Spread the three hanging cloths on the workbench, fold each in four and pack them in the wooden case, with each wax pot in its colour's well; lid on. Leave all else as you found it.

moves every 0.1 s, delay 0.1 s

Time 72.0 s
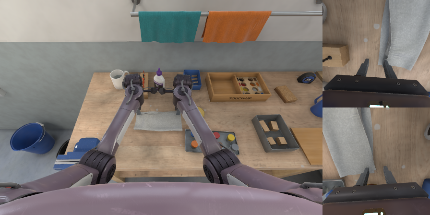C556 R524670362500600500500500600042e547615276 L471670363499600500500500400042e454615275 E500556

R500501506 L500501506
R500499504 L500500505
R500499502 L500499502
L500499500
hold
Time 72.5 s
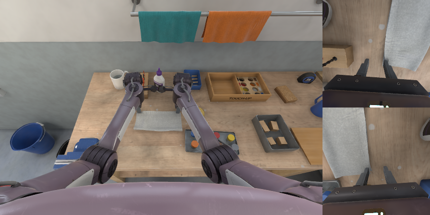C556 R524670365500600500499500600042e545613278 L471670366499600500500500400042e455614278 E500556

hold
hold
hold
hold
L499499498
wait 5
Le498501499
hold
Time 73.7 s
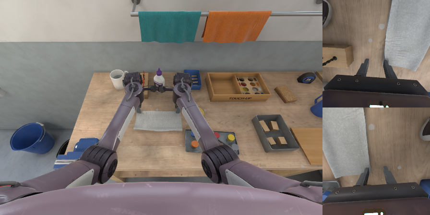C556 R524670365500600500500500600042e545613278 L471670366499600500500500400042e454614277 E500556

hold
L501498499e497499501
Le496499501
hold
Le498497505
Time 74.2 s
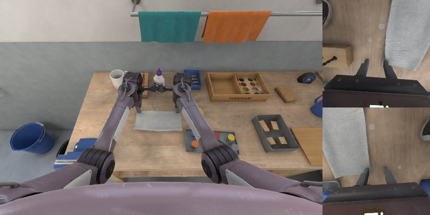C556 R524670365500600500500500600042e546613278 L471670365499600500500500400042e453615276 E500556

hold
Le497495509
Le496494512
Le496493512
Le496492512
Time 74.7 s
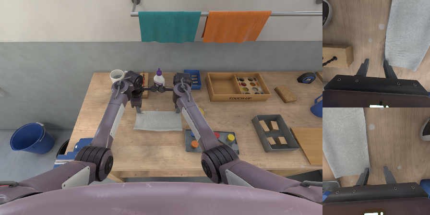C556 R524670365500600500499500600042e546613278 L471670365499600500500500400042e451613279 E500556

R501498500 L500498501e495490514
R501496503501501500500 L501498507501500499500e496489516
R500493505501504500500 L500495512502500499500
R500489501500510500500 L496489507506500499500
R500485495500515500500 L491481500509500499500
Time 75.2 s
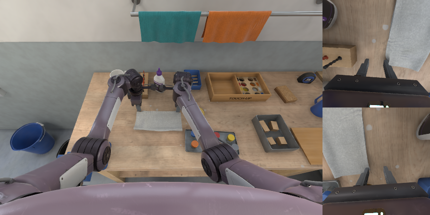C556 R524668366500600500504500600042e545612279 L470669369500600503500503400042e449611283 E500556

R501485491500518500500 L486474494510500500500
R500488489500518500500e501498503 L484470493511500500500
R500492490500517500500 L483473494511500500500
R500496492500517500500 L482477495511500500500
R501499491500518500500 L480480495512500499500
